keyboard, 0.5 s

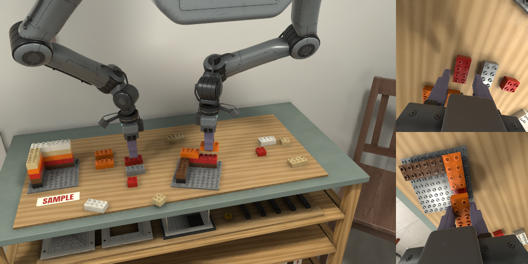R 32 679 1087, 0 100 0, 12 0 99, 31. L -242 722 1117, 0 100 0, 26 0 -97, 47. Base. Camera 787, -1 50 86, 100 1 0

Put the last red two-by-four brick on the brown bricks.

R> a1 f2 s1 x31 L> a1 f11 w1
